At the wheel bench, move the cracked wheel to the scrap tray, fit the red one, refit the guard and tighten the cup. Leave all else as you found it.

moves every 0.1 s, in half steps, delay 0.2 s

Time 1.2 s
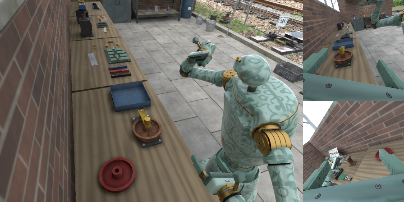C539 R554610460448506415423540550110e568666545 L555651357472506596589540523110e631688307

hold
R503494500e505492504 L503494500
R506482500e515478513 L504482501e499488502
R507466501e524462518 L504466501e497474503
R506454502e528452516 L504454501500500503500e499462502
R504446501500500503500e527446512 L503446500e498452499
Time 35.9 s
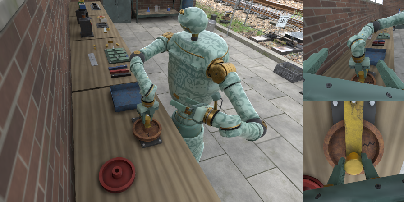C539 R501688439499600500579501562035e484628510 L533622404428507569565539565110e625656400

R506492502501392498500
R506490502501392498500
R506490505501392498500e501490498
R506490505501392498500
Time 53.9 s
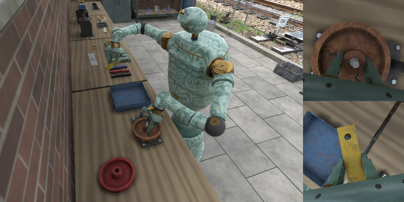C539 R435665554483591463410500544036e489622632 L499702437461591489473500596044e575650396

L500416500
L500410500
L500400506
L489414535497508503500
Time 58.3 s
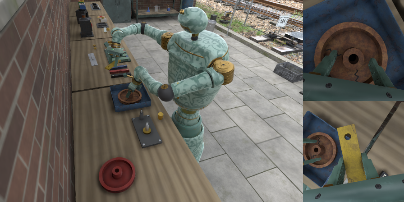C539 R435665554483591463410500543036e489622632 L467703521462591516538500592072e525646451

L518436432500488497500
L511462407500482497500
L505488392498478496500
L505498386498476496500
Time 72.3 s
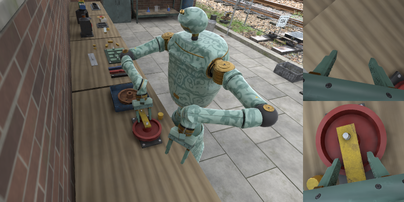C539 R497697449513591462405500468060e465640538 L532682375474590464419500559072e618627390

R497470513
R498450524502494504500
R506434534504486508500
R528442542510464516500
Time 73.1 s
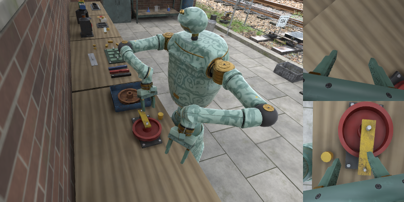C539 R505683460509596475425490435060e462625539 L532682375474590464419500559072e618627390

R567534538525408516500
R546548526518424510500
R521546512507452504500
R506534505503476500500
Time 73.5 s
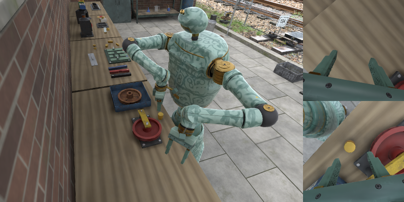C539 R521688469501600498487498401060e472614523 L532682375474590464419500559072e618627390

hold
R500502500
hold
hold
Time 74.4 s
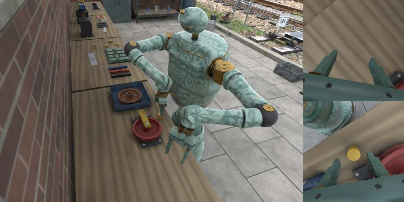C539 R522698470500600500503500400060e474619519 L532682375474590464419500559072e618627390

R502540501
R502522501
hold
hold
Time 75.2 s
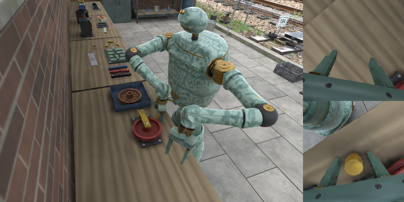C539 R523710470500600500503500400057e476627518 L532682375474590464419500559072e618627390

R502500501500500500490
R500486500500500500490
R500460500500498500490
R500428500499488502500
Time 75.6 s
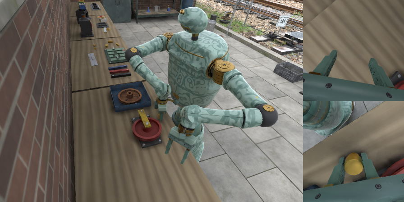C539 R523710470500600500504500400035e476626518 L532682375474590464419500559072e618627390

R500398500500472500500
R490390487500456500500e498430512
R476402464500442500500
R456432437500432500500
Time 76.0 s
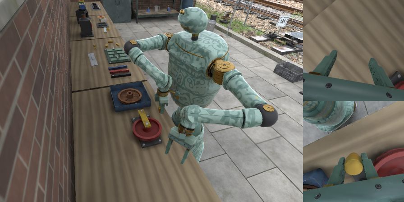C539 R522692469500600500519500402035e475616519 L532682375474590464419500559072e618627390

R442470414500430500500
R434494402500430500500
R431500399497428500500
R442510417497434500500
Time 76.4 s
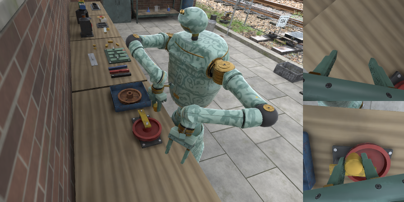C539 R512680454500600501564500423035e478607517 L532682375474590464419500559072e618627390

R465526449499446502500
R484526476497464503500
R495514493497482503500
hold
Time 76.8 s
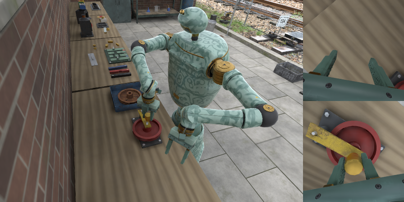C539 R502684439501600501591500458035e486611509 L532682375474590464419500559072e618627390

R500500503500500500500
hold
hold
R502500501500496500500
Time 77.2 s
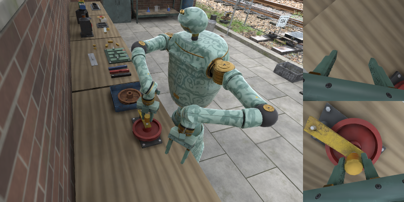C539 R502685439500600500593500462035e486613508 L532682375474590464419500559072e618627390

R502502501500492500500
R500502500500490500500
R500502500500490500500
R503504500500490500500
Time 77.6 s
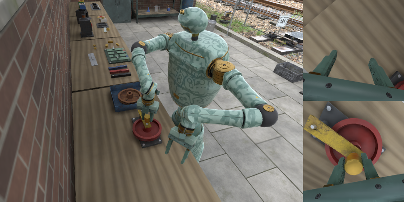C539 R502685439500600500594500466035e486613508 L532682375474590464419500559072e618627390

R503506500500490500500
R502510501
R499514502
R500514503
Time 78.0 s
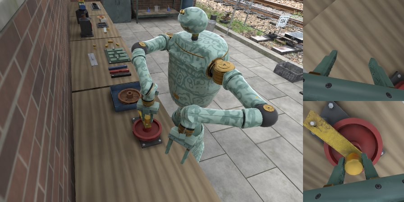C539 R502687439500600500596500473035e487614508 L532682375474590464419500559072e618627390

hold
hold
R497510500e507494495
R496506499e512480495
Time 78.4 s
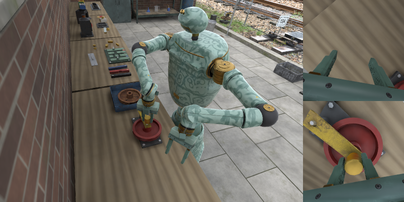C539 R502687439500600500596500473035e487614508 L532682375474590464419500559072e618627390

R497506497e511488493
R500504497
R501504498
R503504500
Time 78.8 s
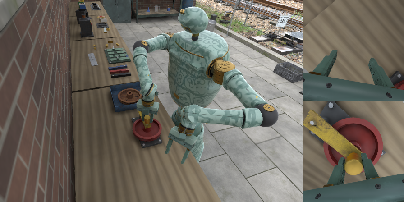C539 R502687438500600500596500473035e489611507 L532682375474590464419500559072e618627390

R504504501
R505504504
hold
R505504504
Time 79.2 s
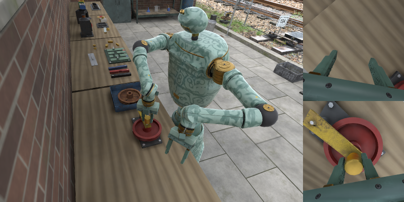C539 R502687438499600500596501473035e489611507 L532682375474590464419500559072e618627390

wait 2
R503504505
R502504507
R499504507
R498504506
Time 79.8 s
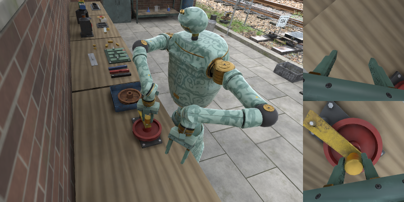C539 R502687439500600499596500473035e488610507 L532682375474590464419500559072e618627390

R495504503
R493504502
R494504500
R497502497
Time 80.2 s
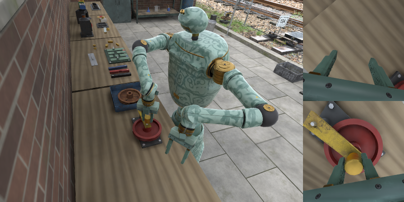C539 R502687439500600500596500473035e488610507 L532682375474590464419500559072e618627390

hold
hold
hold
R499502502
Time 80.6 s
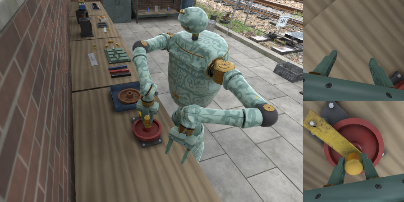C539 R502688439500600500596500473035e488611507 L532682375474590464419500559072e618627390

R502506501
R502504501
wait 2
R502504501500532500500
R502506501500566500500
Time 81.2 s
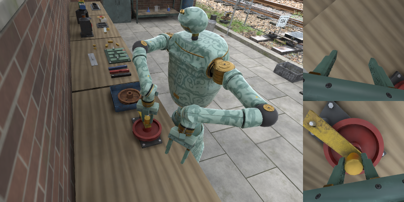C539 R502688439500600500596500473035e488611507 L532682375474590464419500559072e618627390

R502506501500588500500
R502508501500604500500
R500508503502610501500
R500508503502610501500
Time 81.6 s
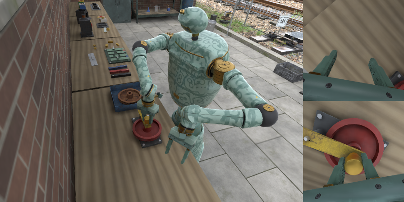C539 R502688439500600500577500436035e488611507 L532682375474590464419500559072e618627390

R500506503502610501500
R499506504502612501500
R499506504502612501500
R499506504502612501500
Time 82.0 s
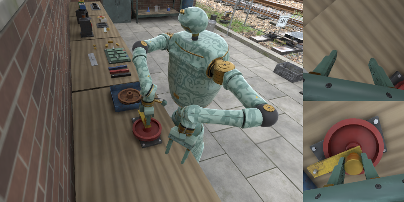C539 R502688438500600499506499400035e488612507 L532682375474590464419500559072e618627390

R500506506502610501500
R500506506502610501500
R499506507503612500500
R501506508503612500500
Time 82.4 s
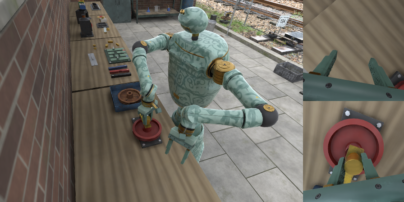C539 R502688438500600499430499429035e488612507 L532682375474590464419500559072e618627390

R501506508503610500500
R502506507503610500500
R504506508503610500500
R504506508503612500500
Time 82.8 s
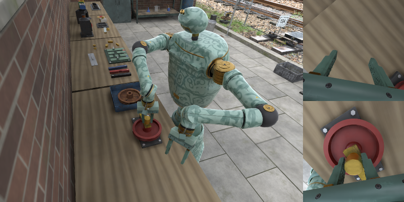C539 R502688438500600499400500505035e488612507 L532682375474590465419500559072e618627390

R504506508503612500500
R505506507501612498500
R505506507501610498500
R505506507501610498500
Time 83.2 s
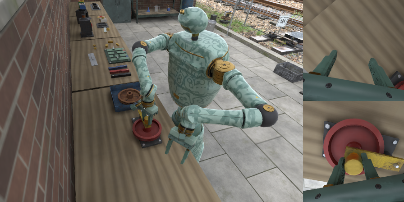C539 R501688438499600499437500577035e488612507 L532682375474590464419500559072e618627390

R506506505501610498500
R506504505501610498500
R506504505501612498500
R505504504501612498500
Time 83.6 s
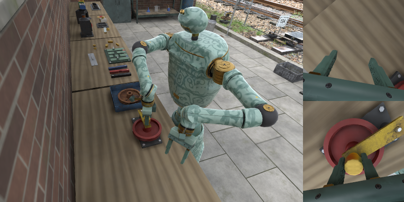C539 R501688439499600499514501599035e488612507 L532682375474590464419500559072e618627390

R506504502500610500500
R506504502500606500500
R504504501500596500500
R504504501500578500500
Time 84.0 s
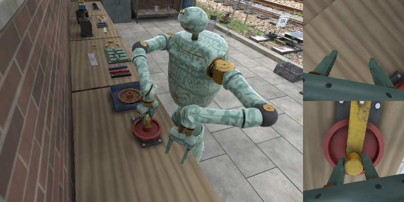C539 R501688439499600500583501556035e488612507 L532682375474590464419500559072e618627390

R504504501500546500500
hold
hold
hold
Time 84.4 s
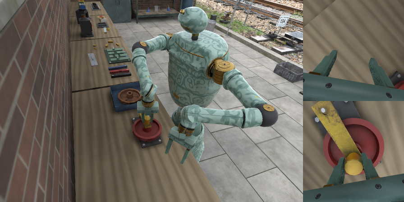C539 R502688439500600500600500503035e488613507 L532682375474590464419500559072e618627390

R502504501500500500512
hold
hold
R502500501
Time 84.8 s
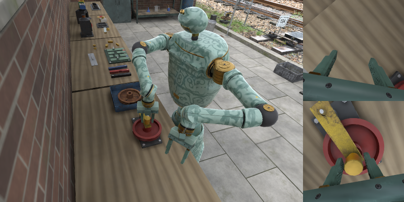C539 R502689439500600500600500502047e487613507 L532682375474590464419500559072e618627390

R502498501500484500500
R502498501500452500500
R500498500498424499500
R500498500498404499500
